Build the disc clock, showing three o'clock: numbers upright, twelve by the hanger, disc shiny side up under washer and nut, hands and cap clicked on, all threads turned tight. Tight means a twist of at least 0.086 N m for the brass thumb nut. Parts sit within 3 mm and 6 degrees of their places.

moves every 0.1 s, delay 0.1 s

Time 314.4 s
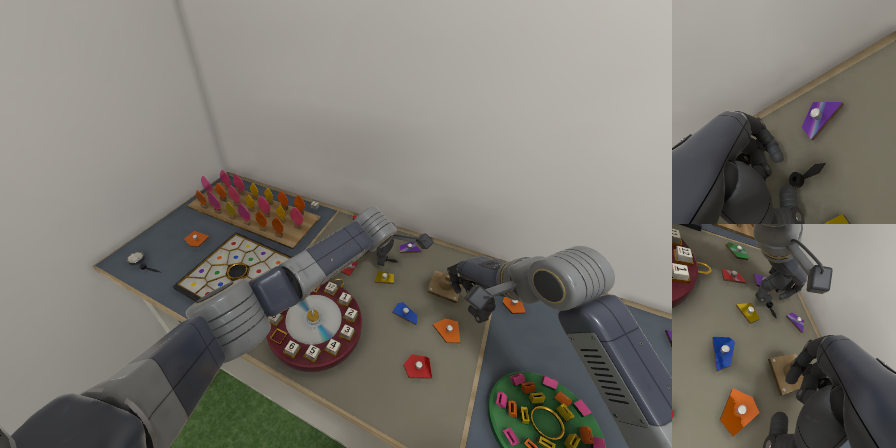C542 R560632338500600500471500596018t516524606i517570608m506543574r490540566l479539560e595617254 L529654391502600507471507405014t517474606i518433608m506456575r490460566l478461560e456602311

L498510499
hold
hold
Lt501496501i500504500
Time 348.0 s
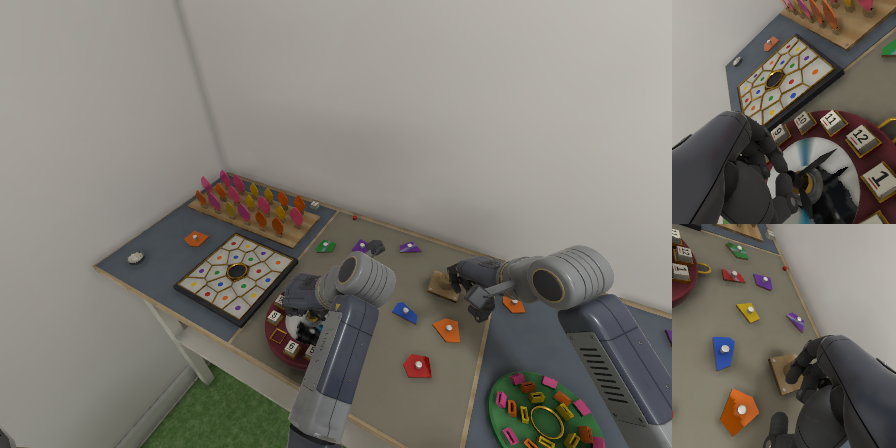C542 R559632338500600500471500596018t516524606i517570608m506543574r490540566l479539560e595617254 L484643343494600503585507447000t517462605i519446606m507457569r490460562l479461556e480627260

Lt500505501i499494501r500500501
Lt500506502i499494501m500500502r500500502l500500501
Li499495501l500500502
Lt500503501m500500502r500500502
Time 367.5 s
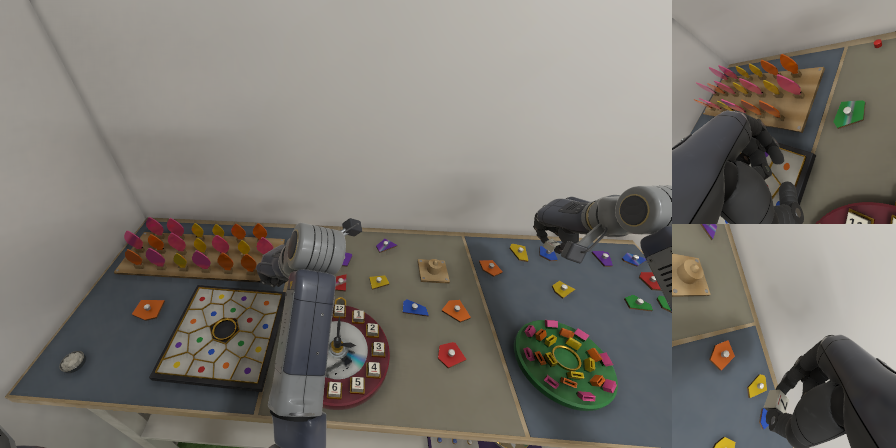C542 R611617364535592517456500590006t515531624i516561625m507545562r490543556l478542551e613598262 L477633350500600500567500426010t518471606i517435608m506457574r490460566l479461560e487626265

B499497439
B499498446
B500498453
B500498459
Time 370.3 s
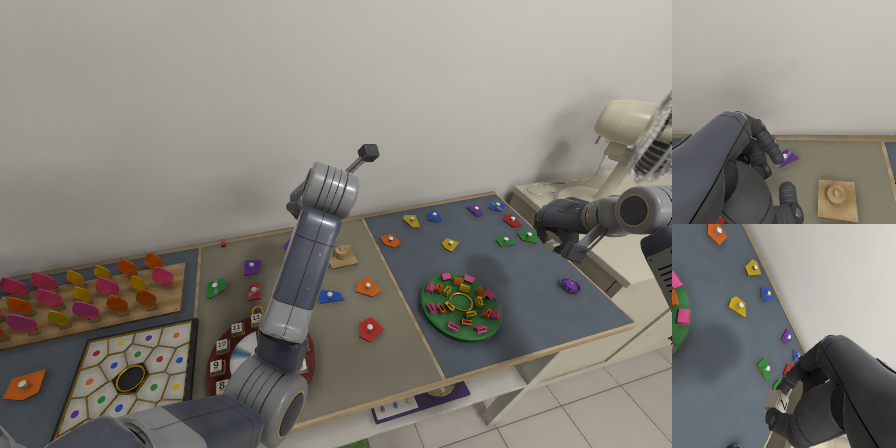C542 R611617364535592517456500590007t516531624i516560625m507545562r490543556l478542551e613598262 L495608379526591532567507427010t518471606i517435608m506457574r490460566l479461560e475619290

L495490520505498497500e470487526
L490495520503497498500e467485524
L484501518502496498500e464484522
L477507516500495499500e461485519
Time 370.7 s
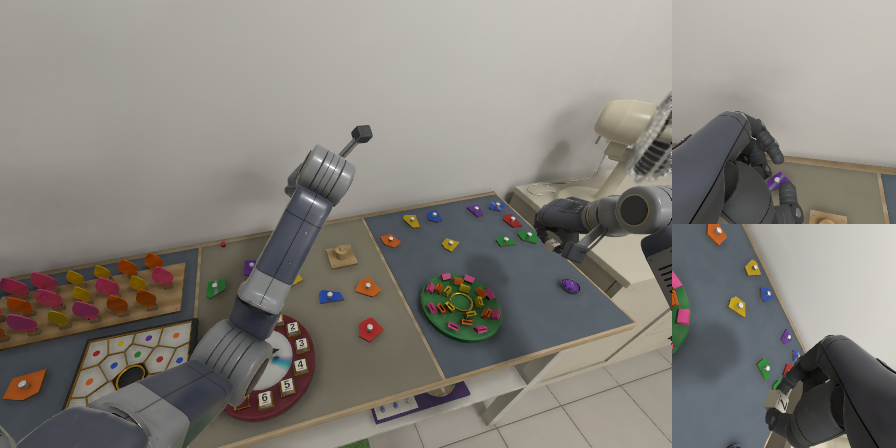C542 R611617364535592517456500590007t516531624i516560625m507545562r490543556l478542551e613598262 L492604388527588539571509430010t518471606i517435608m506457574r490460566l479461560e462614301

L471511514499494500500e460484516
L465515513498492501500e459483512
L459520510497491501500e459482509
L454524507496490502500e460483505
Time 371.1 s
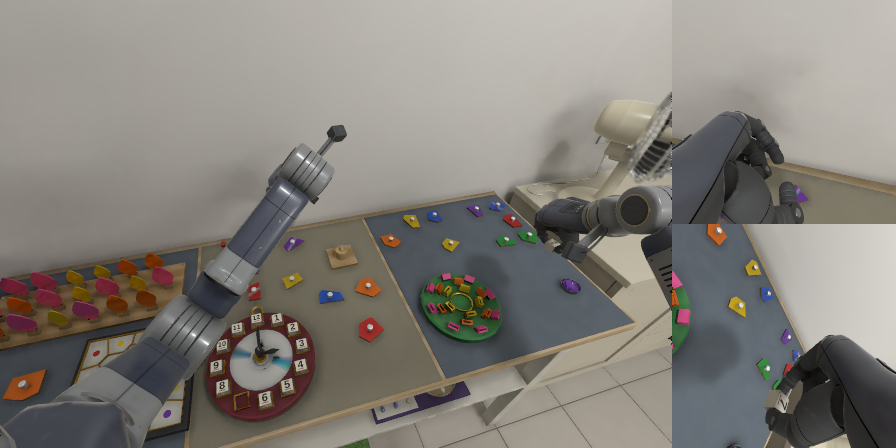C542 R611617364535592517456500590007t516531624i516560625m507545562r490543556l478542551e613598262 L479609395523589540578508438010t518471606i517435608m506457574r490460566l479461560e444608307

L450526504495489502500e462483502
L448526500494488502500e464483500
L447526497494488502500e467484498
R499500499 L448524495495488502500e470485496
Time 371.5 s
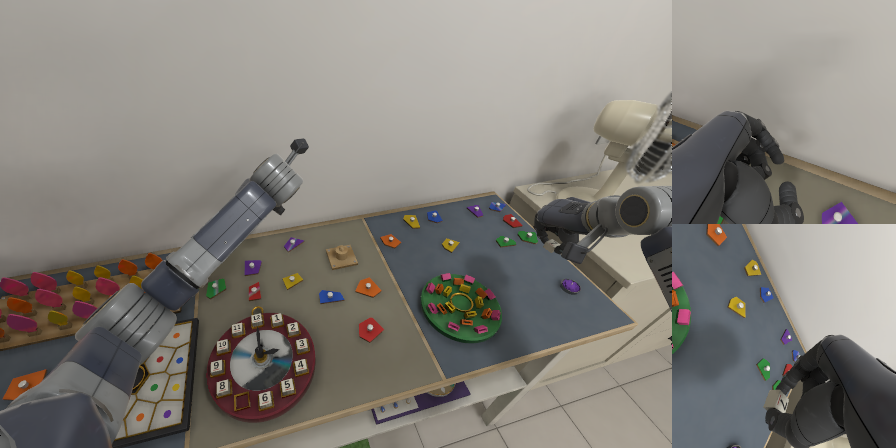C542 R611617364536592517456500590007t516531624i516560625m507545562r490543556l478542551e613598262 L457620396513592536587507452010t518471606i517435608m506457574r490460566l479461560e427602307

L451522493495489502500e474486495
L454520491495490502500e477488495
L460517490496490502500e481489495
L466514490497491502500e485490496
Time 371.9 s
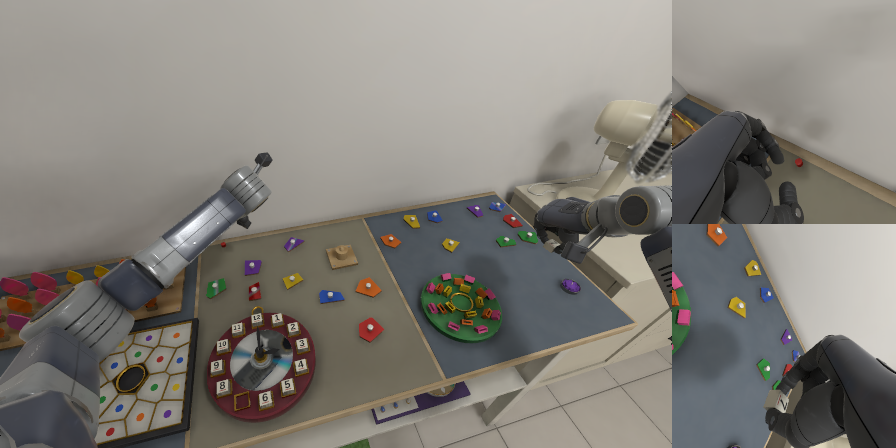C542 R611617364536592517456500590007t516531624i516560625m507545562r490543556l478542551e613598262 L436630393505595531594506467010t518471606i517435608m506457574r490460566l479461560e415597304

L474511492498494501500e489492497
L481508494498496501500e493494498
L489505496499497500500e497496500
hold
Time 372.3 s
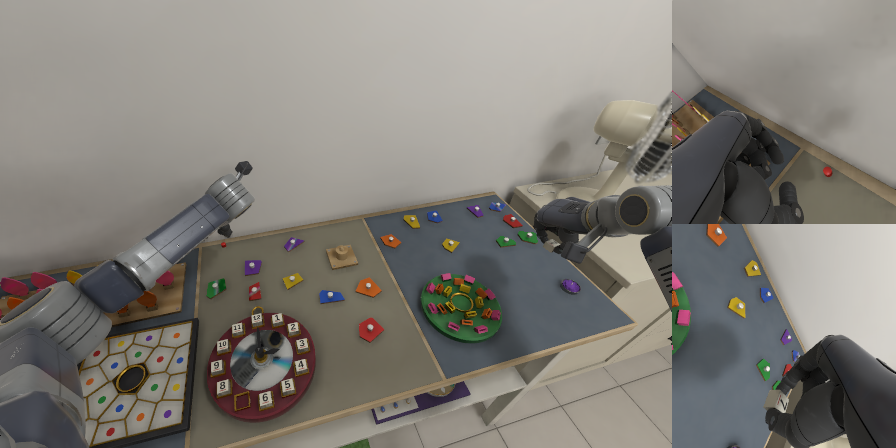C542 R611617364536592517456500590007t516531624i516560625m507545562r490543556l478542551e613598262 L425634390501596528597507475010t518471606i517435608m506457574r490460566l479461560e410595302

hold
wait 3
L501500499
hold
hold
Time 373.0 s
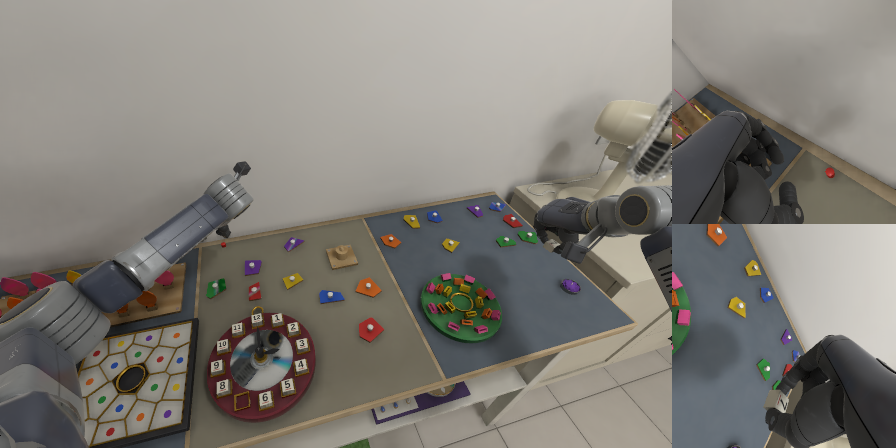C542 R611617364536592517456500590007t516531624i516560625m507545562r490543556l478542551e613598262 L425634390501596528597507476010t518471606i517435608m506457574r490460566l479461560e409594302

L500500499
hold
R499500498
R494501496500498500500
R486502493500496500500
R473503488500493500500
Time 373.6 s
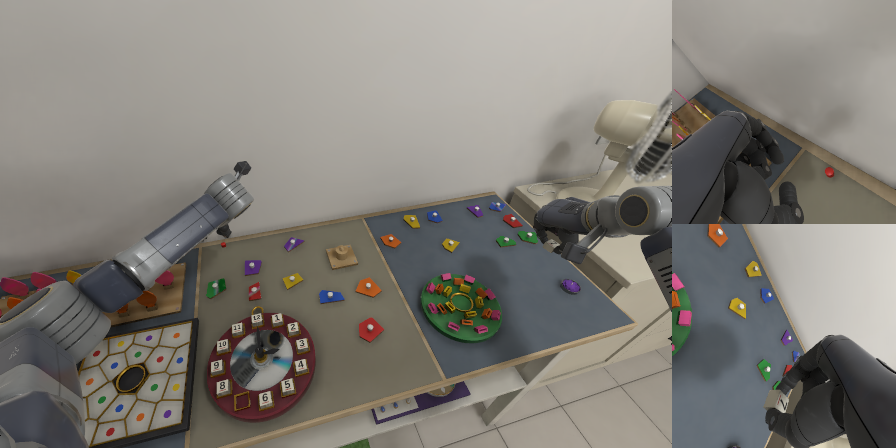C542 R610617364535592517455500589007t516531624i516560625m507545562r490543556l478542551e613599261 L425634390501596528597507475010t518471606i517435608m506457574r490460566l479461560e409594302

R461505482500490500500
R450508477500487500500
R444509475500485500500e495513492
R441510474500485500500e495511494
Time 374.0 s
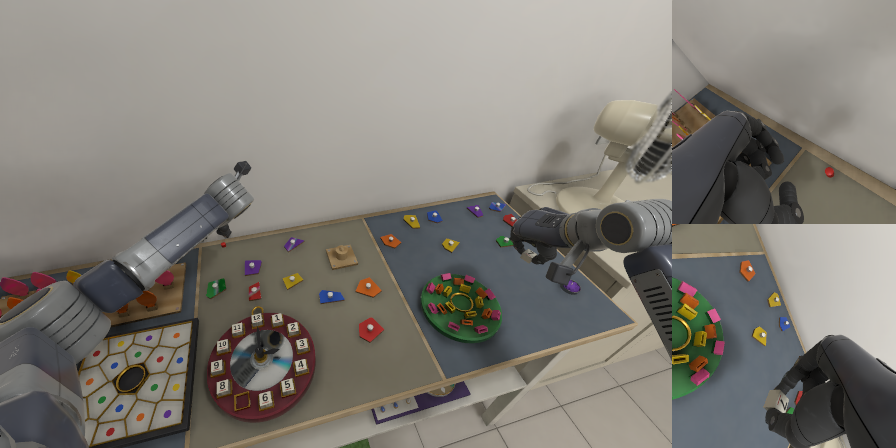C542 R594619357533592523443500582007t516531624i516560625m507545562r490543556l478542551e611604258 L425634390501596528597507475010t518471606i517435608m506457574r490460566l479461560e409594302

R441511474500485500500e493511497
R442511474499485501500e491511500
R442511474499484501500e491509502
R442510474500484500500
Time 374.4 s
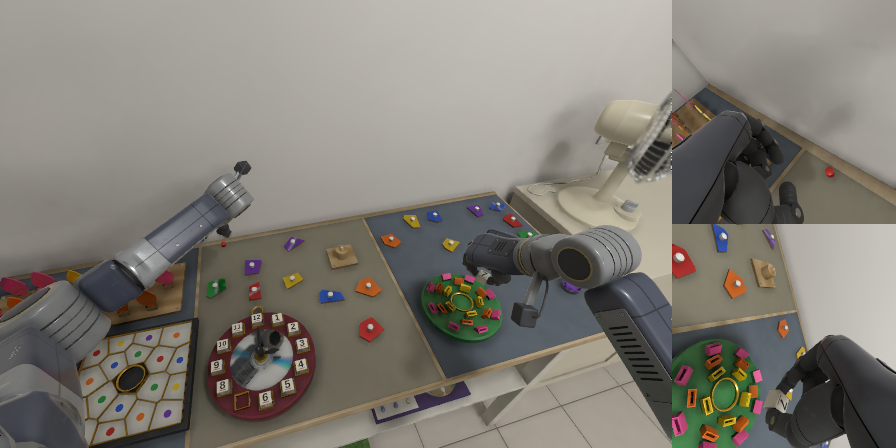C542 R569623346527592529426500567007t516531624i516560625m507545562r490543556l478542551e608610255 L425634390501596528597507475010t518471606i517435608m506457574r490460566l479461560e409594302

R442510474500484500500
R443511474499485501500
R442511475499485501500
R442510475500484500500e488502517
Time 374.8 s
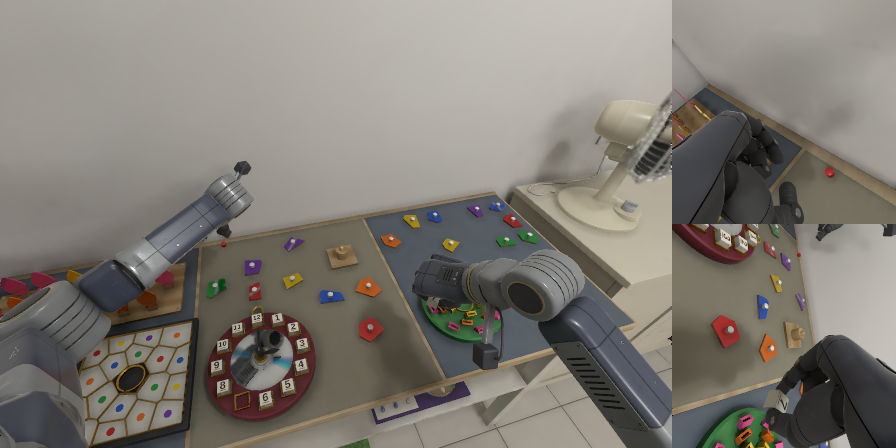C542 R543627336519592534412500548007t516531624i516560625m507545562r490543556l478542551e603615257 L425634390501596528597507475010t518471606i517435608m506457574r490460566l479461560e409594302

R442510474500484500500e487501520
R443511474500485501500e483502521
R443511475500485501500e480501524
R443510475500485500500
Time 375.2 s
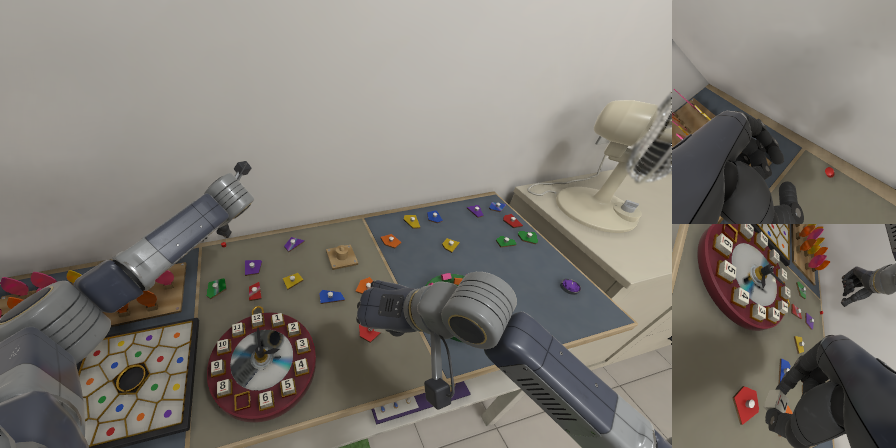C542 R517631325510592538403500526007t516531624i516560625m507545562r490543556l478542551e596617264 L425634390501596528597507475010t518471606i517435608m506457574r490460566l479461560e410594302

R442510474500484500500
R442510474500484501500
R443511475500485501500
R443510475500485501500
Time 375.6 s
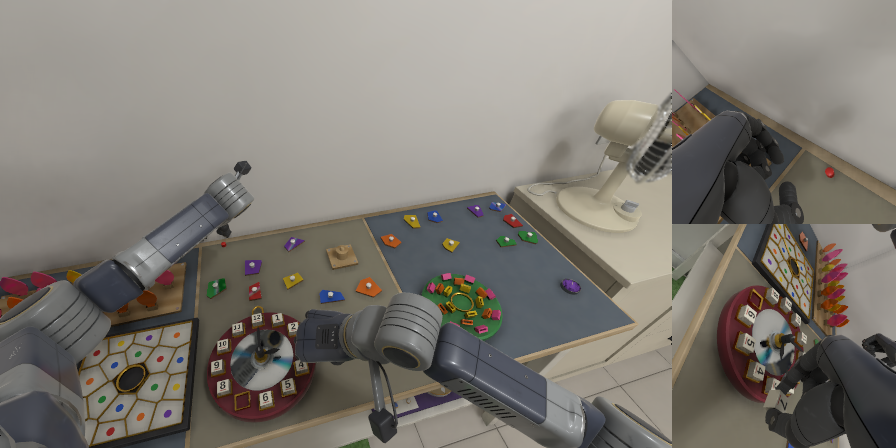C542 R491636314502592539400501502007t516531624i516560625m507545562r490543556l478542551e585617275 L425634390501596528597507475010t518471606i517435608m506457574r490460566l479461560e410594302

R445510475500485501500
R451510478500486501500e466491521
R460510482501489501500e471491517
R474508489501493501500e480494510
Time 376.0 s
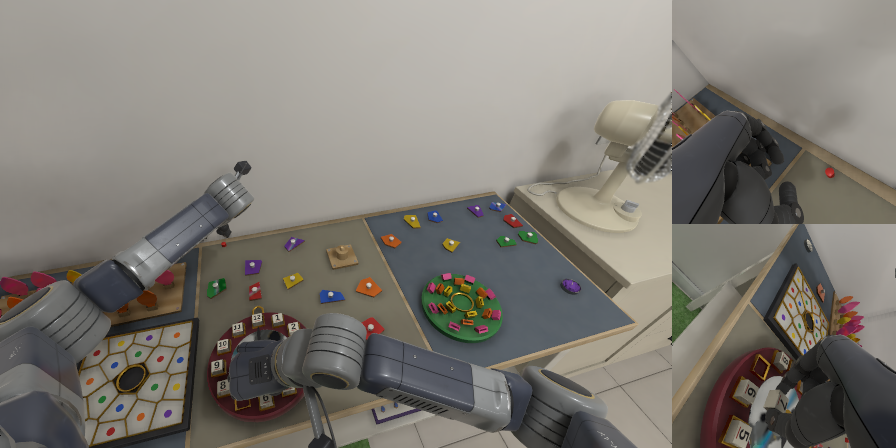C542 R467640304493592538402501480007t516531624i516560625m507545562r490543556l478542551e569615285 L425634390501596528597506475010t518471606i517435608m506457574r490460566l479461560e410594302

R487506494500496501500
R495503497
hold
hold
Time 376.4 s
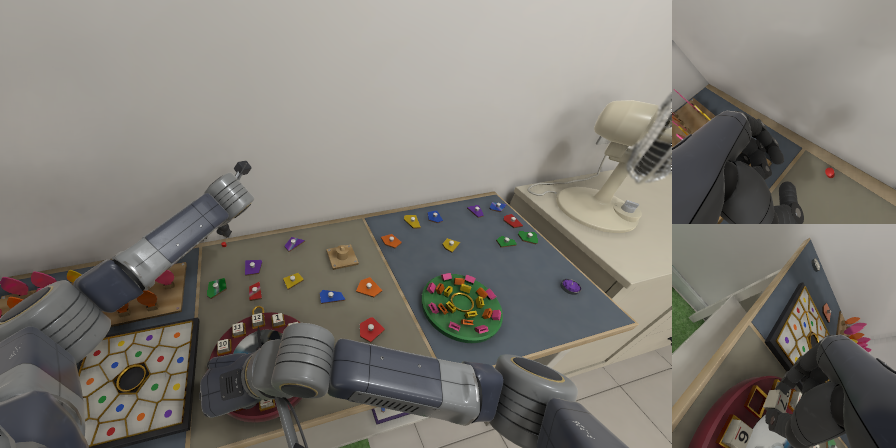C542 R459642300490592538404500473007t516531624i516560625m507545562r490543556l478542551e563614287 L426634390501596528597506475010t518471606i517435608m506457574r490460566l479461560e410594302

hold
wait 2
R503502499
hold
hold
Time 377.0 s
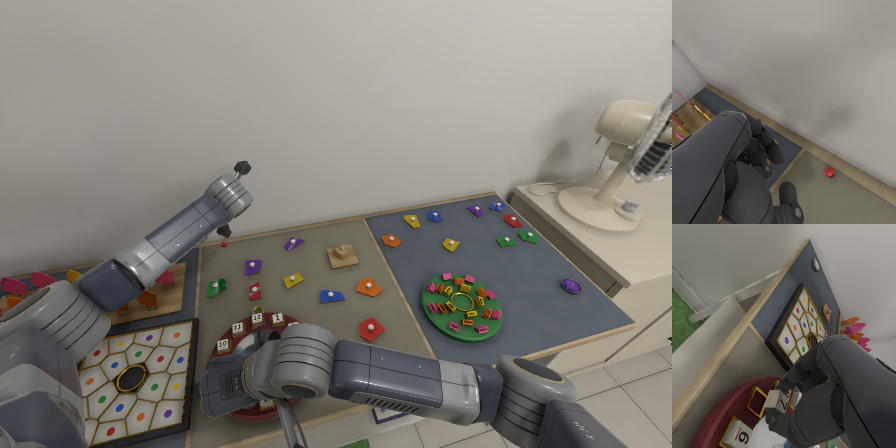C542 R459643300489592538404500473007t516531624i516560625m507545562r490543556l478542551e564614287 L426634390501596528597506475010t518471606i517435608m506457574r490460566l479461560e410594302

hold
R500503499
R500507498
R501510497
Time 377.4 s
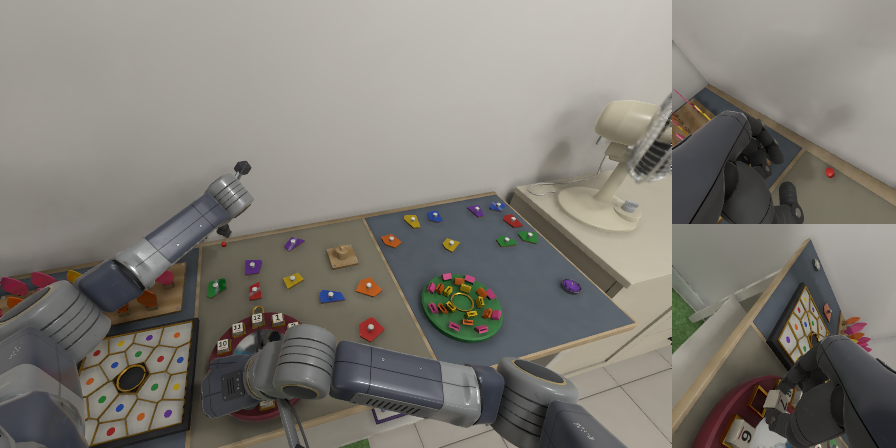C542 R459643300489592537404500473007t516531624i516560625m507545562r490543556l478542551e564614287 L425634390501596528597506475010t518471606i517435608m506457574r490460566l479461560e410594302

R501512498
R501510499
R501506499t500511497i501488496
Rt500504499i500496499
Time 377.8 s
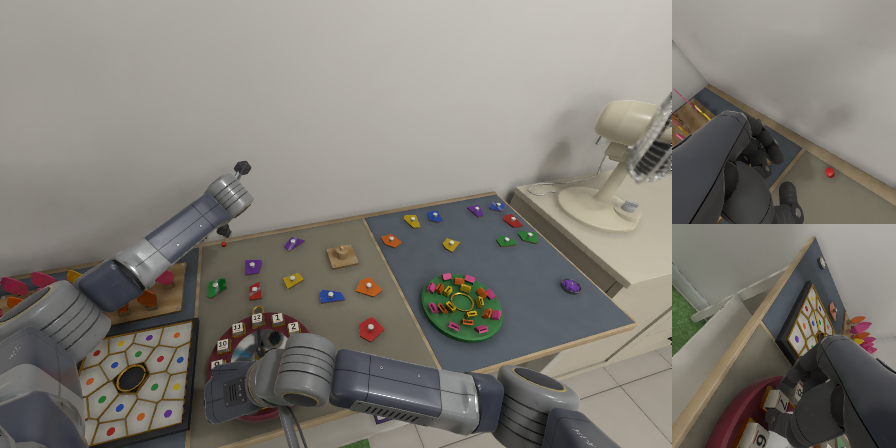C542 R459648300489592537404500473007t516531624i516560625m507545562r490543556l478542551e564616285 L425634390501596528597506475010t518471606i517435608m506457574r490460566l479461560e410594302

R501502499t500499500i500501500
Rt500498500i500502500
Rt500497500i500503500
Rt500497500i500503500
Ri500503500
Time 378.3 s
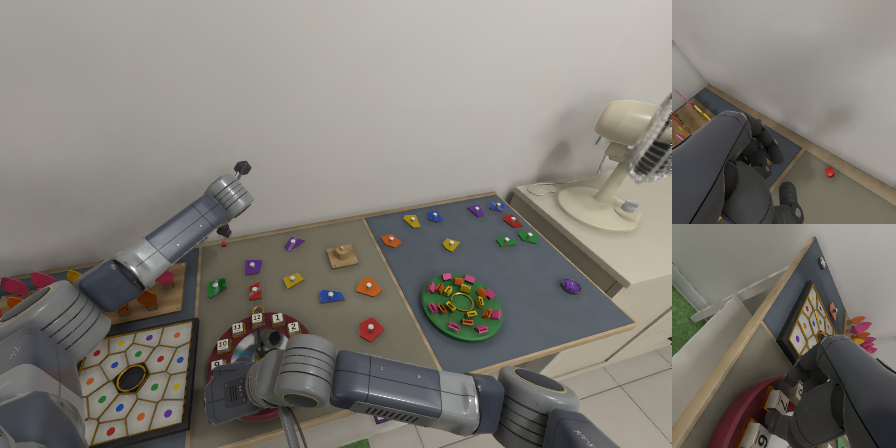C542 R459648300489592538404500473010t515528624i515563625m507545562r490543556l478542551e564616284 L425634390501596528597506475010t518471606i517435608m506457574r490460566l479461560e410594302

hold
hold
hold
R500497499 L500503501t500502500i500499500
R501492499 L499509505
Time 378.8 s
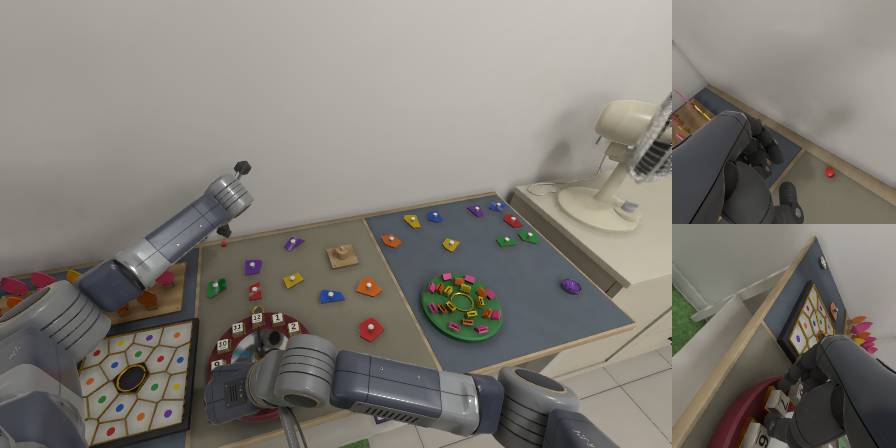C542 R459648300490592537404500473014t515526624i515566625m507545562r490543556l478542551e564616284 L425634390501596528597506475010t518471606i517435608m506457574r490460566l479461560e410594302

R506487500i500501500m500499504r500498502l500499501 L497518512
R512484502m500498507r500498506l501498505 L494526517
R523480506m500499509r500498505l500498504 L494530519500499501500
R531478508m500500505r500501505l501498504 L495529518
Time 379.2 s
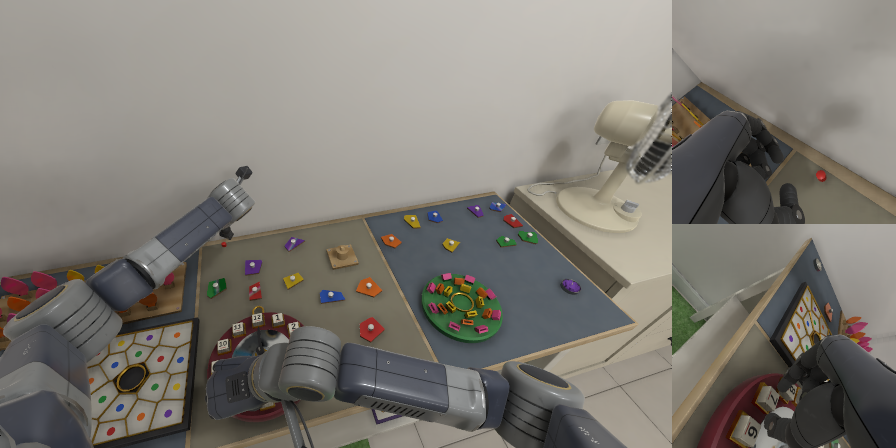C542 R462643300489592538404500473014t515526624i515566625m507543566r490541558l478541552e566615286 L424642395501596528597506475012t518473606i517434608m506457574r490460566l479461560e414596304

R534481508m499501504r500500505l500499504 L497521512
R532485507l501499504 L498513505
R523491505m500500502r500499503l500500503 L499506501
R513496502m500500502
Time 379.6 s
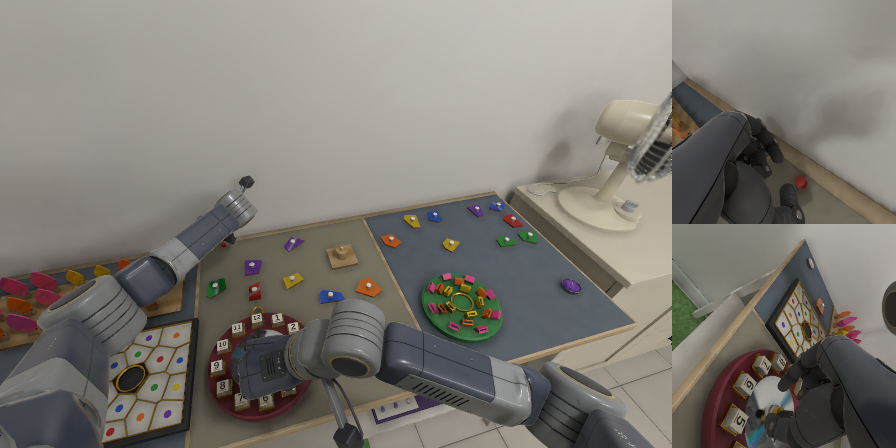C542 R475634304489592538404499473014t515526624i516567625m506543572r490541565l478539558e576613283 L422651401500596528597507476012t518473606i517434608m506457574r490460566l479461560e419597306

R506500501
R502501500
Rl501500500
hold
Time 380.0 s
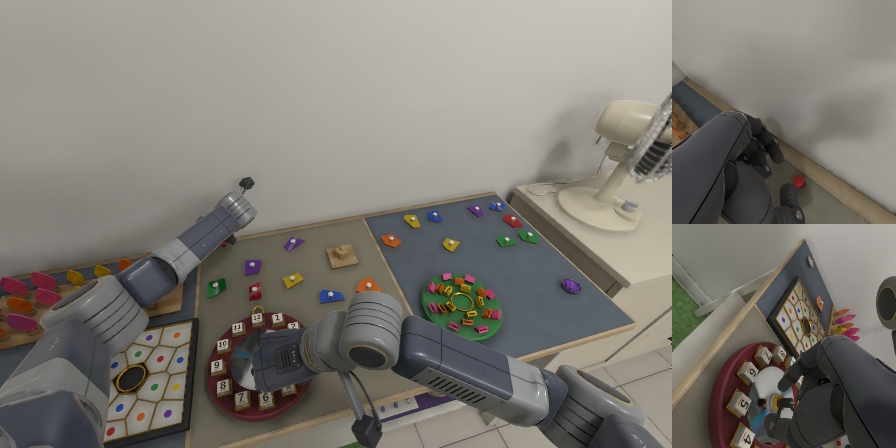C542 R479633305489592537404500473014t515526624i516567625m506543574r490540566l478539559e579613283 L422652401500596528597507476012t518473606i517434608m506457574r490460566l479461560e420597307

hold
hold
L501500499
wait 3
L501504500e502495503
L501508502
L501513503
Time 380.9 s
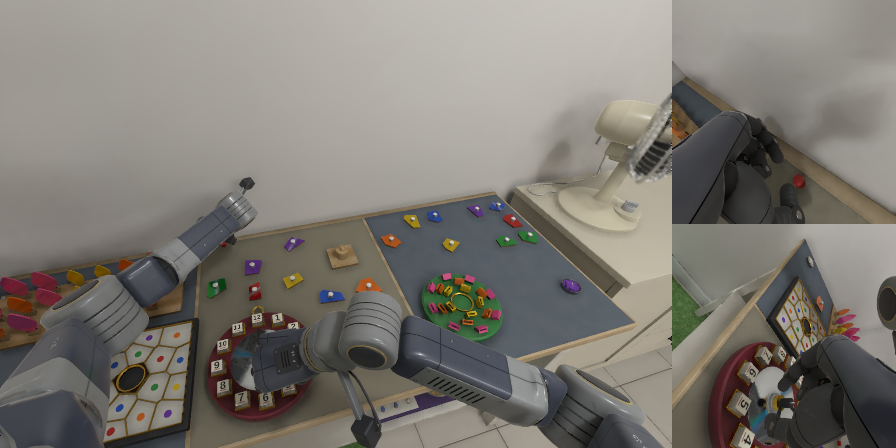C542 R478633305489592538404500473014t515526624i516567625m506543574r490540566l479539559e579613283 L422652401500596528597507476012t518473606i517434608m506457574r490460566l479461560e420597307

L500517503
L501514503
L500508501
L501503500
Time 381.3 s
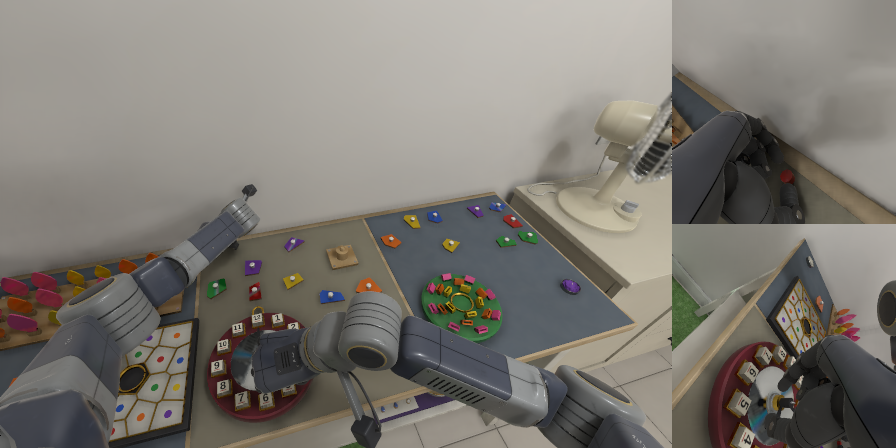C542 R478633305489592537404500473014t515526624i516567625m506543574r490540566l479539559e579613282 L422659403500596528597507476012t518473606i517434608m506457574r490460566l479461560e424598308

L500501499
hold
Lt500496500i501505500
Lt500495500
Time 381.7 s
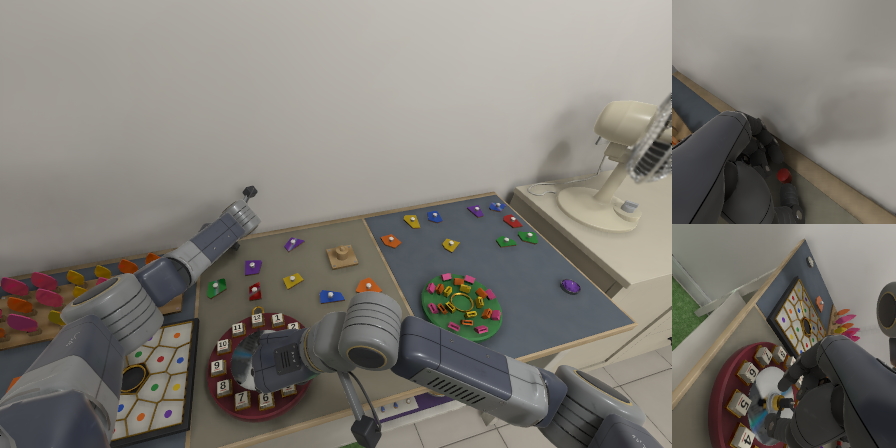C542 R478633305489592538404500473014t515526624i516567625m506543574r490540566l479539559e579613283 L422659403500596528597507476012t518473606i517434608m506457574r490460566l479461560e424598308

Li501505499
Li500506499
Lt500498500i500505500
Li500504500
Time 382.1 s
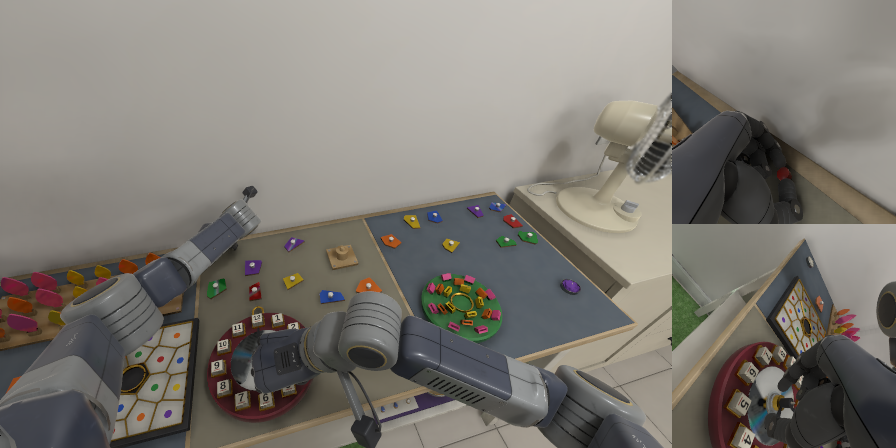C542 R478633305489592537404500473014t515526624i516567625m506543574r490540566l479539559e579613283 L422659403500596528597507476004t518468606i518441608m506457574r490460566l479461560e424598308

Lt500501500i500501500
Lt500499499i501502498m500500499r500500499l500500499
Lt500496498i501505497m500500497r500500497l501500497
Lt500494497i501506496
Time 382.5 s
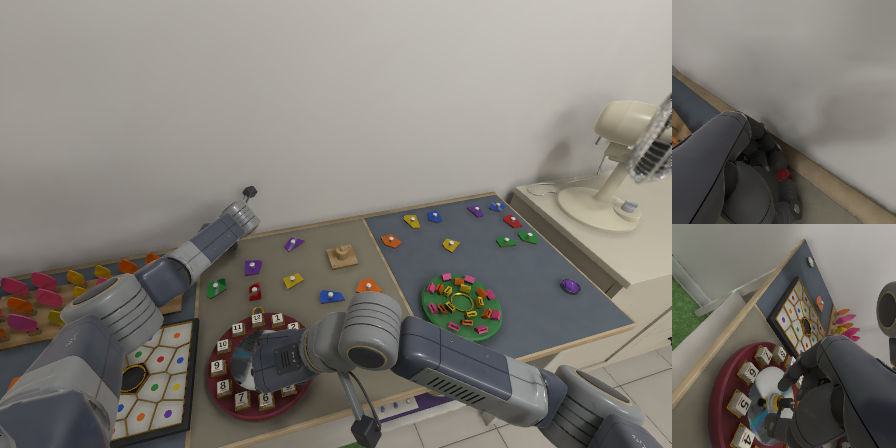C542 R478633305489592537404500473014t515526624i516567625m506543574r490540566l479539559e579613283 L422659403500596528597507476003t518468606i519442607m506457573r490460565l479461559e424598308

L501500499i500505498m500500497r500500497
Lt500494498i501507498m500500497r500500497l501500498
Lt500496499i501505499m500500497l500500498
Lt500498499i500503499m500500497r500500497l500500498
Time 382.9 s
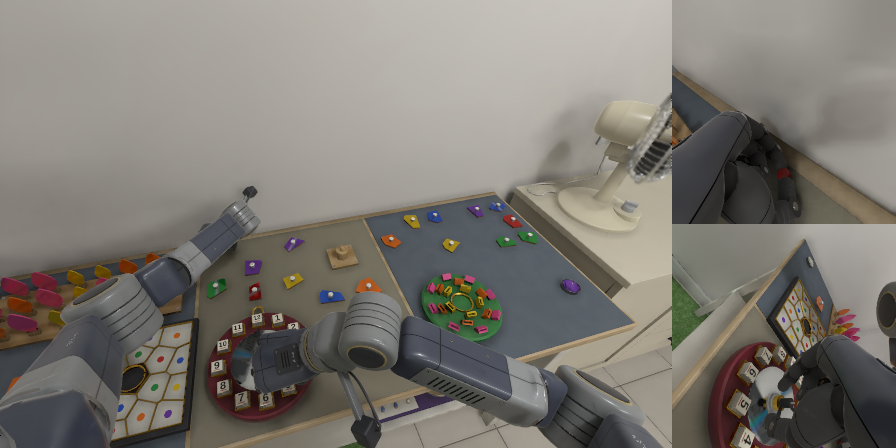C542 R478633305489592538404500473014t515526624i516567625m506543574r490540566l479539559e579613283 L422659403500596528597507476002t518466606i518443608m506457569r490460562l479461556e424598308

Lm500500497l500499498
Lm500499498r499499498
Ll500499499
L500499499
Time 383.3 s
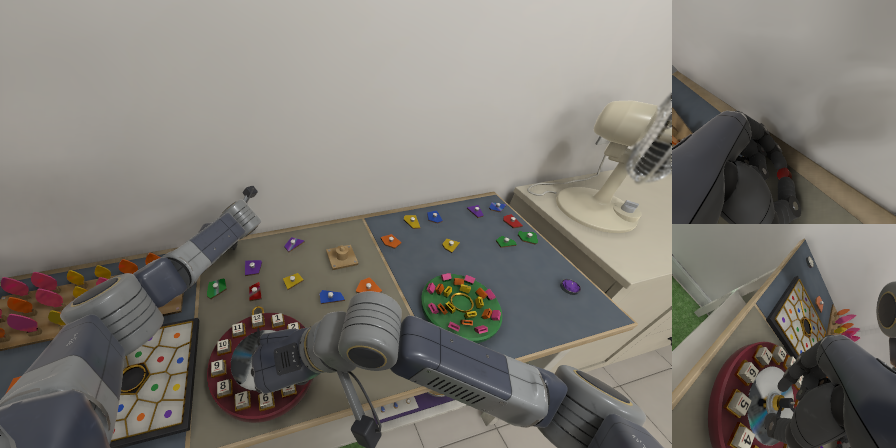C542 R478633305489592537404500473014t515526624i516567625m506543574r490540566l479539559e579613283 L422659403500596528597507476002t518466606i518442608m506456566r490459559l479460554e424598308

L500497499
L502494497500502500500
L504491493500505500500
L507490485500512500500
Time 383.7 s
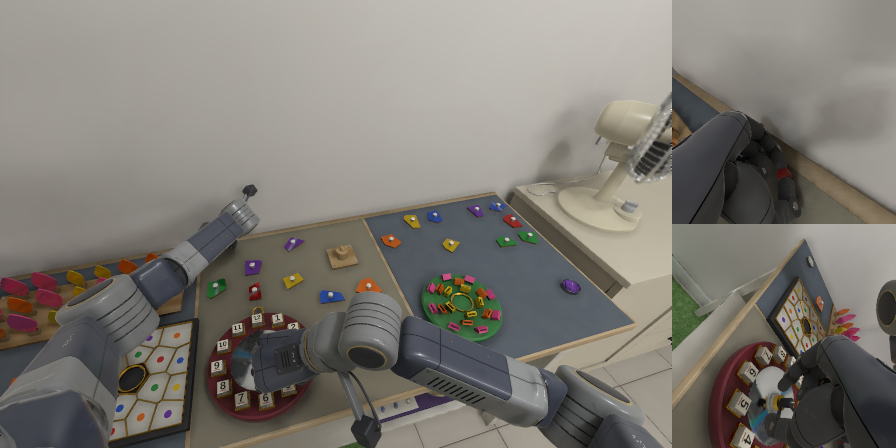C542 R478633305489592537404500473014t515526624i516567625m506543574r490540566l479539559e579613282 L422658403501596528596507474002t518466606i518442608m506456566r490459559l479460553e423598308

L512489475500520500500
L516490465500527500500i501504498r500499500e456510462
L520491457500534500500i501505498r500499499e454507454
L524491452500540499500t500496498i501506497m500500499l500499499e457504449
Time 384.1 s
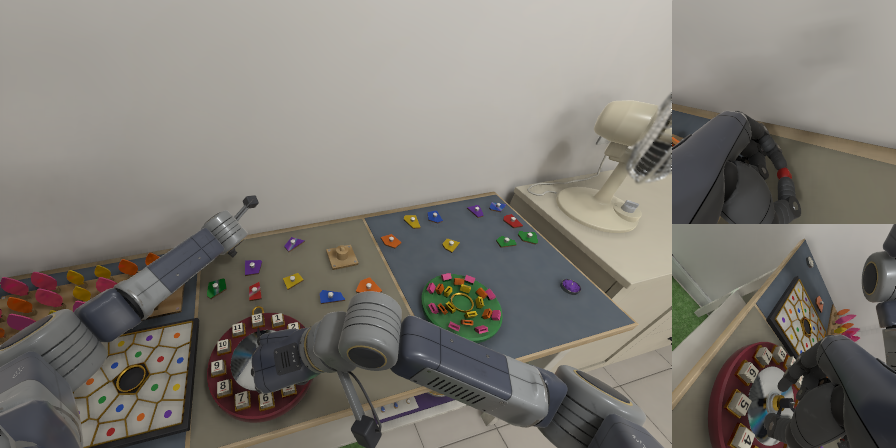C542 R478633305489592537404500473014t515526624i516567625m506543574r490540566l479539559e579613282 L428653391509596527583507444002t518466606i518442608m506456566r490459559l479460553e408602296

L526491449500542499500m500499498r500499498e461498449
L527491448500543500500t500495497i501507496l500499498e465489453
L527491448499543500500m500500498r500499498e467477461
Re501495505 L527490449499543500500e469463471
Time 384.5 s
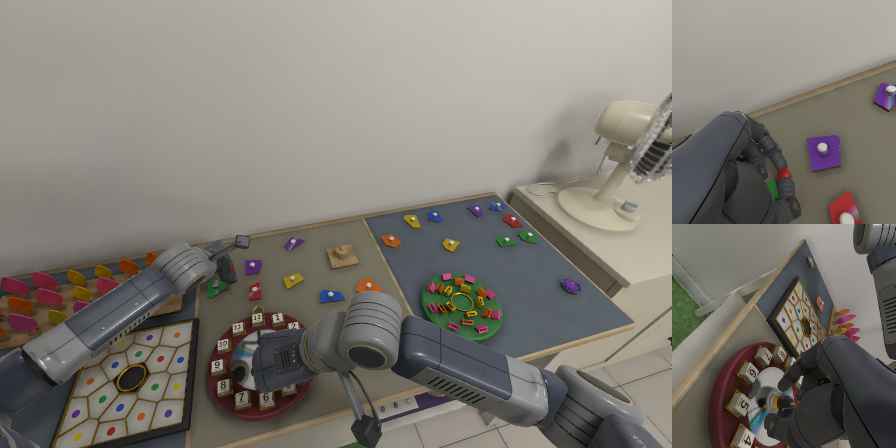C542 R479633305489592537404500473014t515526624i516567625m506543574r490540566l479539559e579613283 L440649369523596516535507406002t518466606i518443608m506455564r490458557l478458552e391602274

L527491450499543499500e473453481
L526491452499541499500e478446491
L524491455500538499500
L523492457500536500500
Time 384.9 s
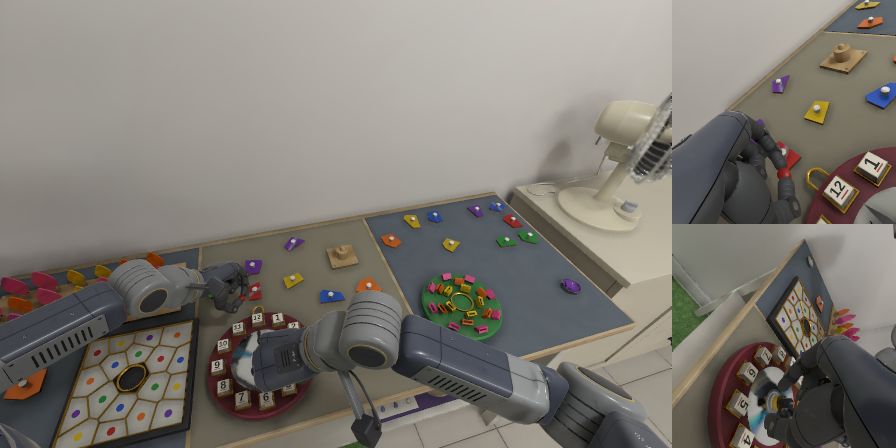C542 R479633305489592538404500473014t515526624i516567625m506543574r490540566l479539559e580612284 L451644347528596499474506404002t518466606i518443608m506455563r490457556l478458551e380584264

L523492457500537500500
L526492456499539499500
L523493461499535499500
L518497470500527499500
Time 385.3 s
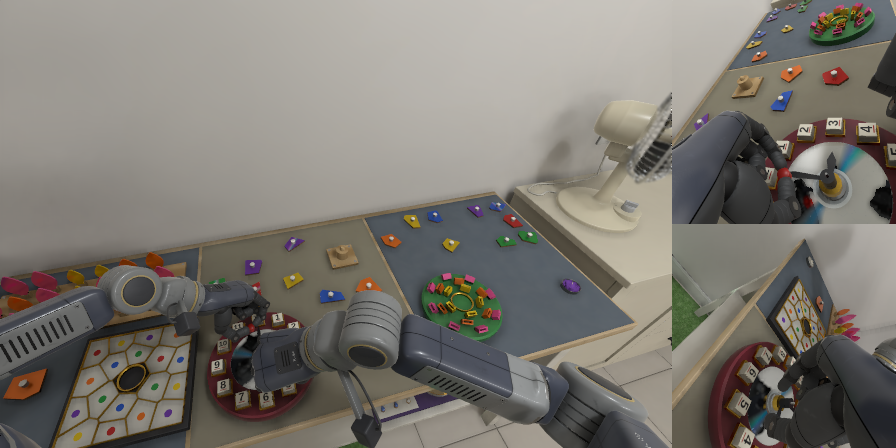C542 R479633305489592537404500473014t515526624i516567625m506543574r490540566l479539559e580612284 L461641328523596484427506432002t518466606i518443608m506455563r490457556l478458551e378579262

L511501481500516499500
L506503491500507500500t500496498i501506497
L502503497499503500500t500499499i501504498
Lm500500501r500500501l501500501
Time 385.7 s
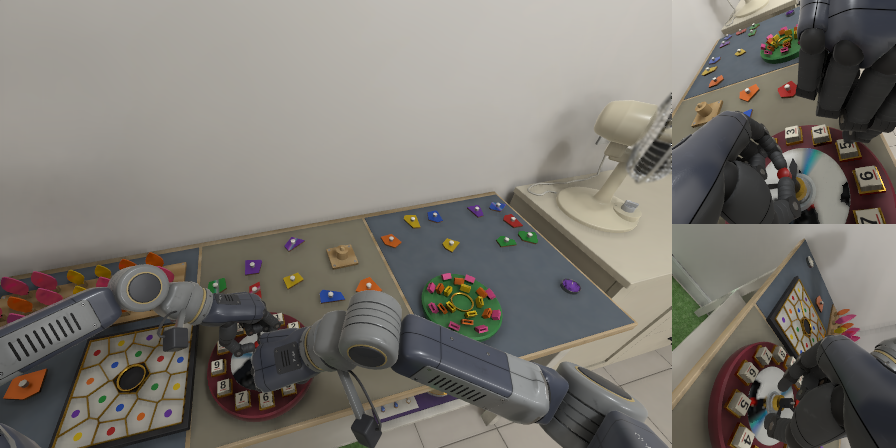C542 R479633305489592537404500473014t515526624i516567625m506543574r490540566l479539559e579612284 L465641321520596480415507448002t518466606i518443608m506455563r490457556l478458551e379582263

Lm500500502l501501501
Lr500501502l501501502
Lm500500502
hold
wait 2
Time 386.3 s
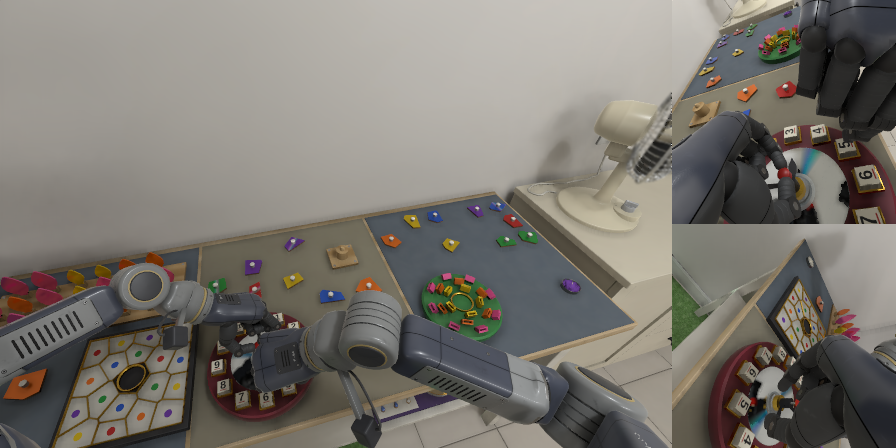C542 R479633305489592537404500473014t515526624i516567625m506543574r490540566l479539559e579612284 L465641321520596479414507449002t518466606i519443608m506456566r490458558l479459553e380583264

L500502499
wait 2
L501500500
L502501500501500500500
L502502500
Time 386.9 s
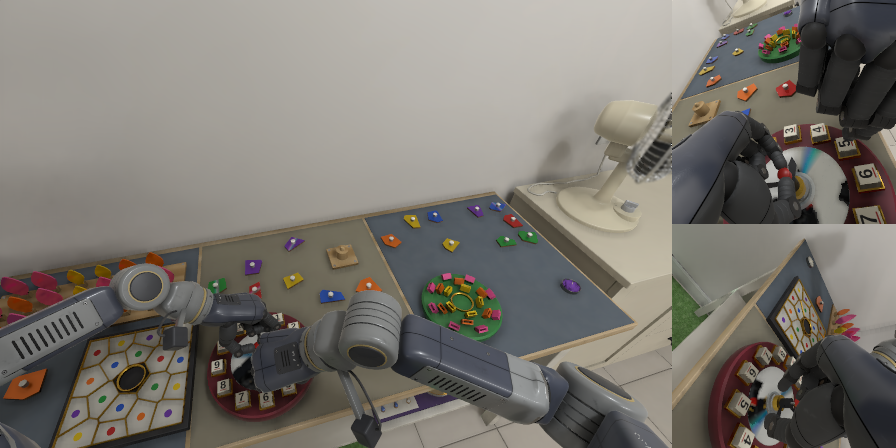C542 R479633305489592537404500473014t515526624i516567625m506543574r490540566l479539559e579612284 L465641321520596479415507449002t518466606i519443608m506456566r490458558l479459553e380583264

L502504500
L501505500
L501505499
L501504499
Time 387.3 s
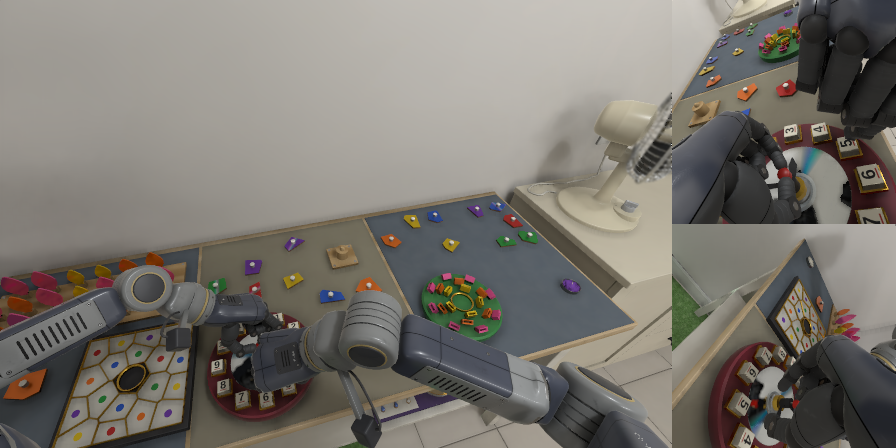C542 R479633305489592537404500473014t515526624i516567625m506543574r490540566l479539559e579612284 L465643321520596480415507449002t518466606i519443608m506456566r490458558l479459553e380584264

L501504499t500498499
Lt500497499i500505498m500500499r500499499l500500499
Lt500496498i501505497m500500498l500499499
Li501506497r500499498
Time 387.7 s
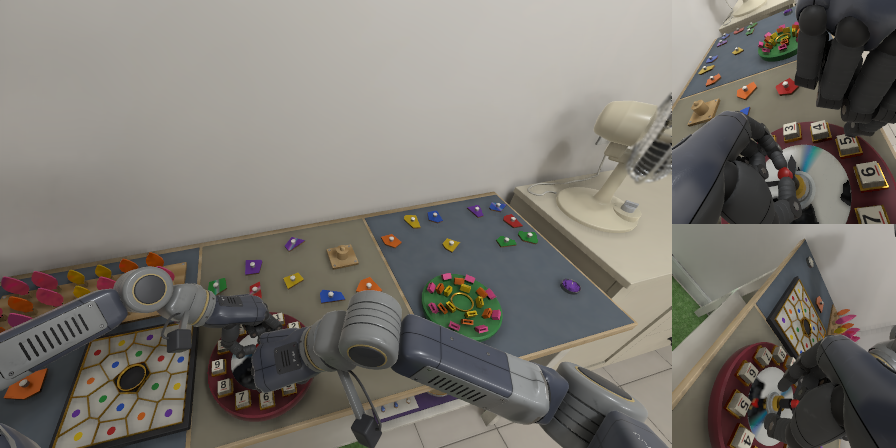C542 R479633306489592538404500473014t515526624i516567625m506543574r490540566l479539559e580612284 L465644321520596480415507449002t518467606i519443608m506456566r490458558l479459553e380584264

Li501505497l500499499
Lt500497498i501504498
L501501499t500499499i500501499r500500501
Lt500501500i500499500l500501501e499494502
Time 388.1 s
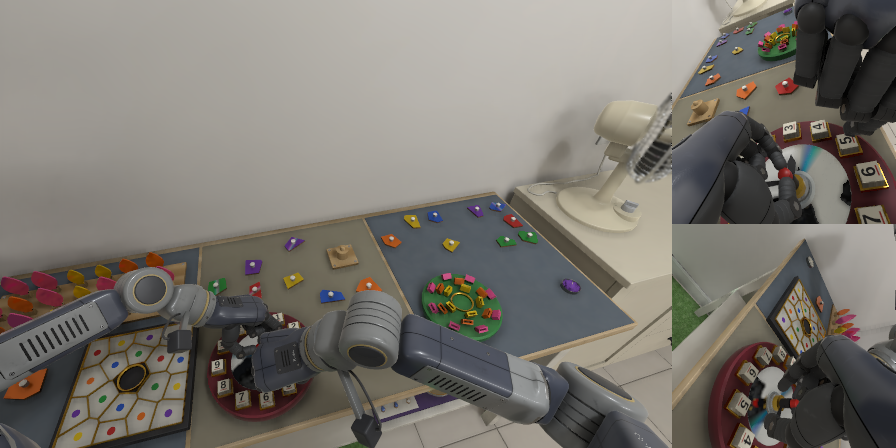C542 R479633306490592537404500473014t515526624i516567625m506543574r490540566l479539559e580612284 L465644321520596480415507449002t518467606i519443608m506456564r490457557l478458551e380585264

Lt500503500i500498500
Lt500504501i500497500
Li500497500
Lt500501500i500496500m500500502r500501501
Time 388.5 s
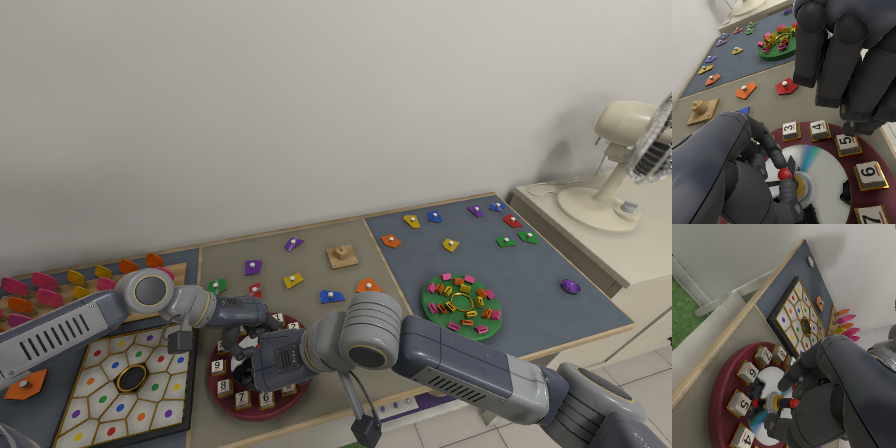C542 R479633305489592538404500473014t515526624i516567625m506543574r490540566l479539559e580612283 L465644321520596480415507449006t519469607i519441608m506456564r490457558l478459552e380584264

Lt499499499i499497500m500501505r500500502l501501503
Lm500501507r500503504l501501504
Lm500501507r500502504l500501503
L501500499m500500505r500501503
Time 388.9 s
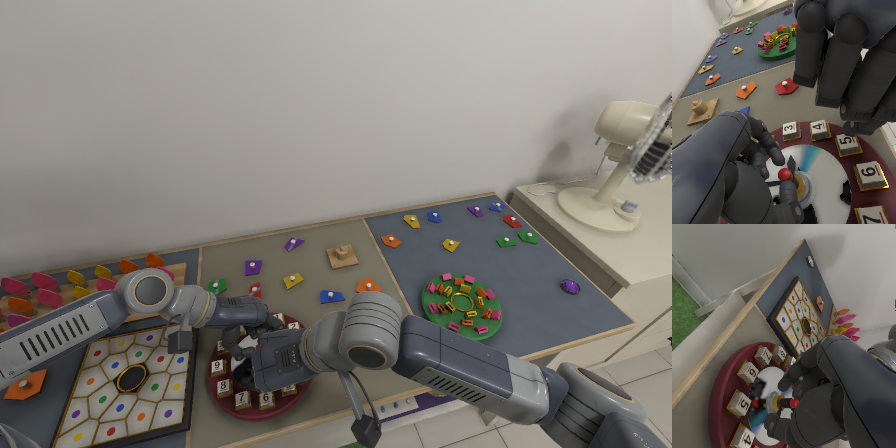C542 R479633305489592537404500473014t515526624i516567625m506543574r490540566l479539559e580612283 L465644321520596480415507449008t518470606i518437608m506457568r490458560l479460555e380584264

L501497499m500500502r500500502l500500502
L501495499501500501500m500499502r500500502
L501495499505499503500r500500502
L501497499509499505500r500500502l500500502
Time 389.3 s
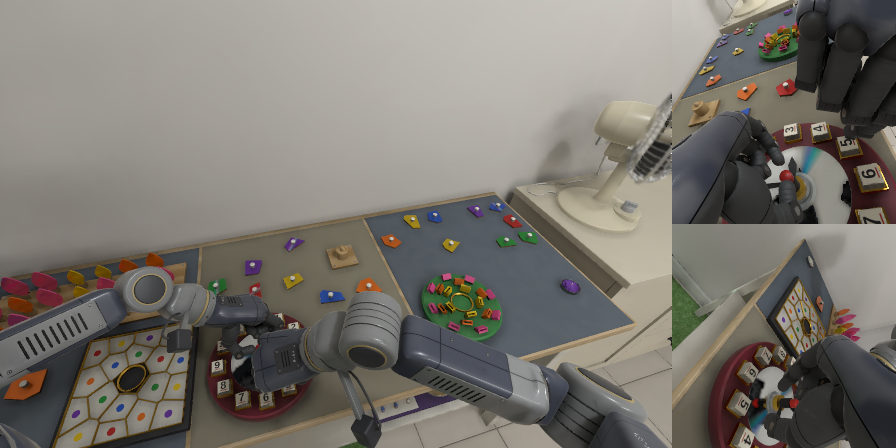C542 R479633305489592537404500473014t515526624i516567625m506543574r490540566l479539559e580612283 L465643321520596480415507449008t518470606i518437608m506457573r490460564l478460557e380583264

L501498498510500507500r500500502
L501498498511500507500
L501498498511500506500l501501501
L501498499510499505500
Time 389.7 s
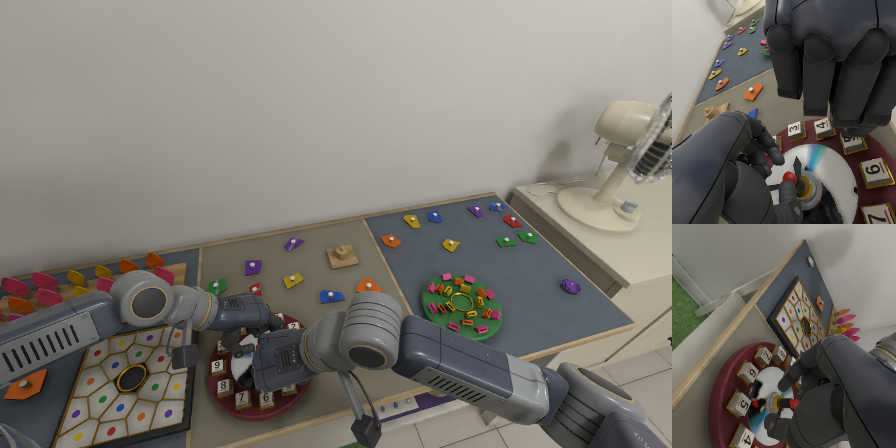C542 R479633305489592538404500473014t515526624i516567625m506543574r490540566l479539559e579612283 L465642322511599495414507449008t518470606i518437608m506456574r490460566l478460559e378578264

L501499499506500504500
hold
L501500499500500500500
hold
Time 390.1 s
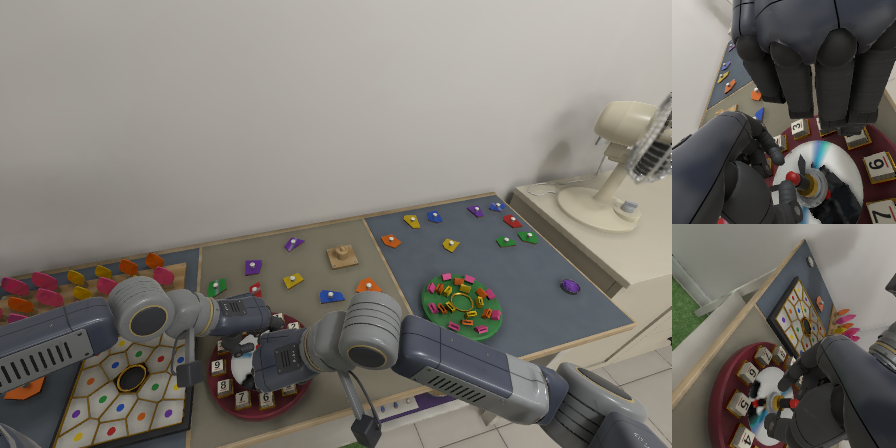C542 R479633305489592537404500473014t515526624i516567625m506543574r490540566l479539559e579612283 L465641322505600504414507449008t518470606i518437608m506456574r490460566l479461560e378575263

Lt500495500i501505500
hold
Li501505500
Li500505500
